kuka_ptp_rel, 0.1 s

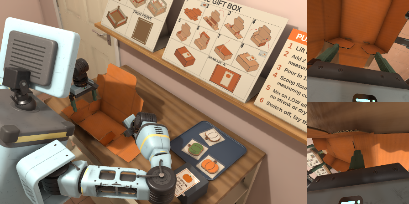R joints 117 58 -88 116 110 -58 51, 464 -147 897, 1 62 -79, 1 -79 -62, 0. L joints 131 35 -87 115 102 -95 -10, 436 122 948, -2 -1 -100, -100 0 2, 110. Torso joints 345. Base. Camera -115 -842 1815, 57 52 -63, 67 -74 0

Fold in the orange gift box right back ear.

R: PTP_REL {A1 -0.09, A2 0.03, A3 0.63, A4 -4.68, A5 3.62, A6 -1.56, A7 -4.96}
L: PTP_REL {A1 0.38, A2 0.07, A3 0.24, A4 -0.04, A5 0.32, A6 -0.24, A7 -0.06}
L: GRIP(110.0)
SET_torso({t1 -3.0})
